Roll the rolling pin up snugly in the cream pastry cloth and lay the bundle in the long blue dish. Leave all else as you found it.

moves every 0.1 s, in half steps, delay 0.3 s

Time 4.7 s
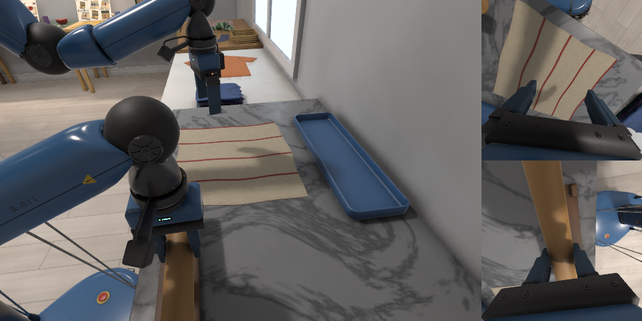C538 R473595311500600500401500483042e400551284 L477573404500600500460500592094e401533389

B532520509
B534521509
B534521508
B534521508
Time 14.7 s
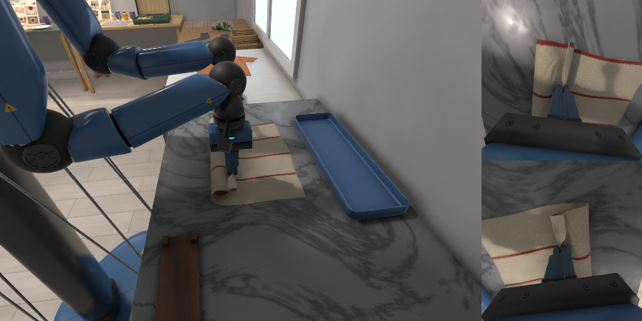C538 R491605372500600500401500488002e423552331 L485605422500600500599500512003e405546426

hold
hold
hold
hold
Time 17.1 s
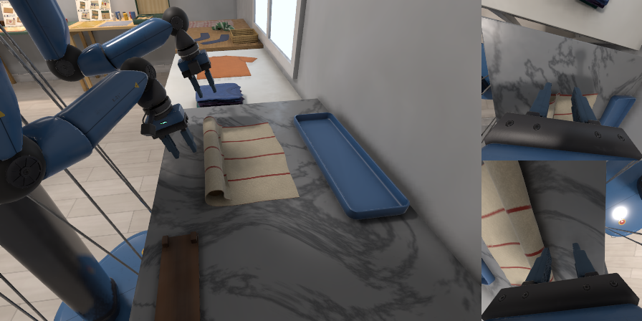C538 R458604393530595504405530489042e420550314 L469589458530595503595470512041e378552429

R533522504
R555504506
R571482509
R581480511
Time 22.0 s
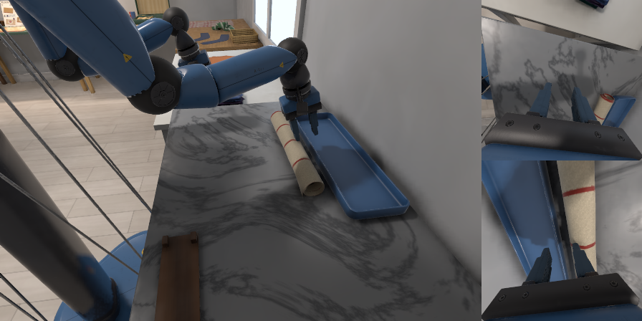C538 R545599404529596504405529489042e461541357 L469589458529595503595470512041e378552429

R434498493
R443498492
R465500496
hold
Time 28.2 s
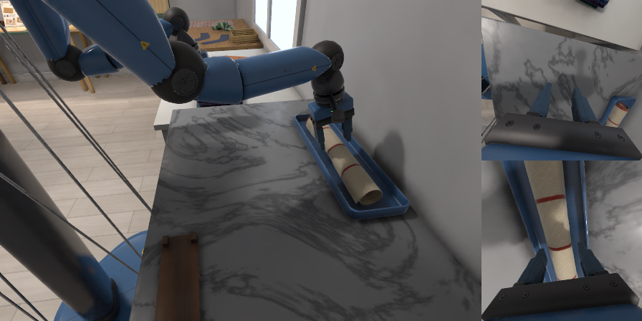C538 R559596393530595504405530489060e472536356 L469589458529596503595470512041e378552429

R410466490501500492500
R420472491500500494500
R434476493500500494500
R463486497
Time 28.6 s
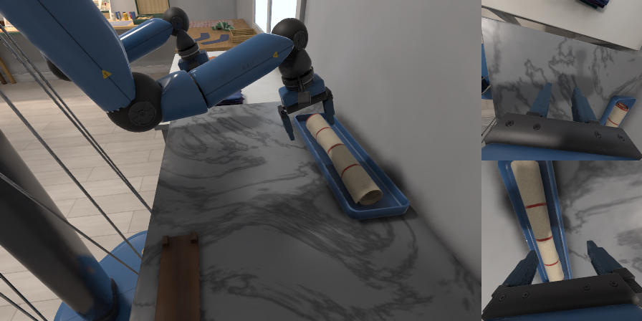C538 R540586390535594504407535489094e454546349 L469589458529596503595470512041e378552429

hold
R500502500
R500502500500500500500
hold
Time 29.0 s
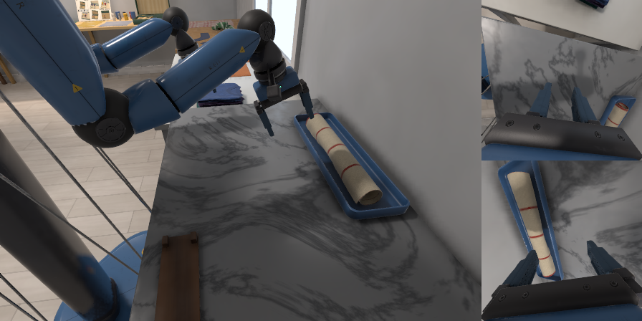C538 R529581389539592505409539489094e442550344 L469589457530595503595470512041e378552429

hold
hold
hold
hold
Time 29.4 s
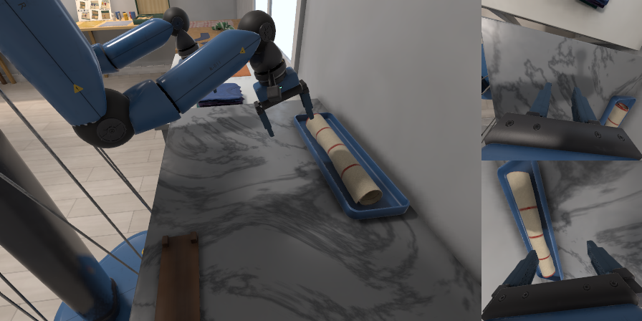C538 R529582389539592505409539489094e442550344 L469589458529596503595470512041e378552429

hold
hold
hold
hold
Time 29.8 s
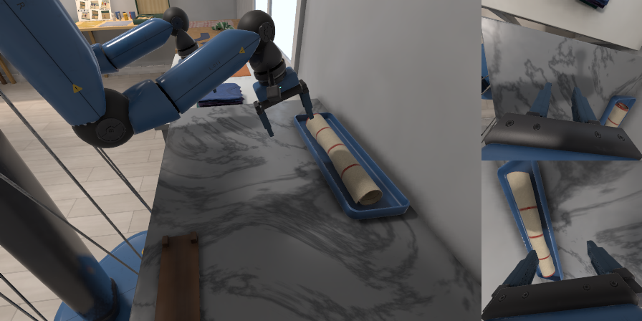C538 R529581389539592505409539489094e442550344 L469589458529596503595470512041e378552429

hold
hold
hold
hold
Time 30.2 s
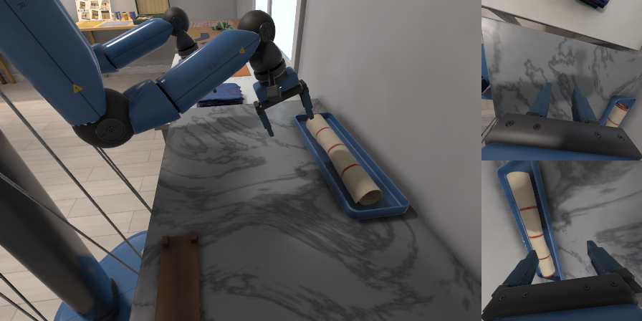C538 R529581389539592505409539489094e442550344 L469589458529596503595470512041e378552429

hold
hold
hold
hold
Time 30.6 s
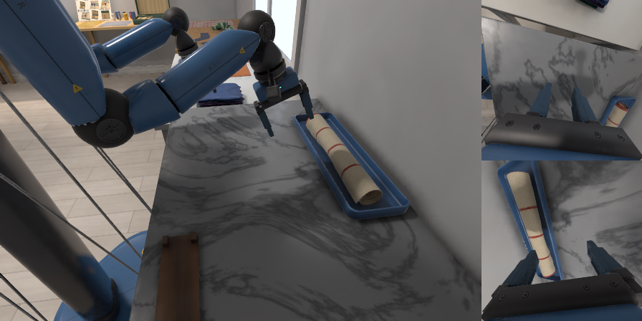C538 R529581389539592505409539489094e442550344 L469589458529596503595470512041e378552429

done
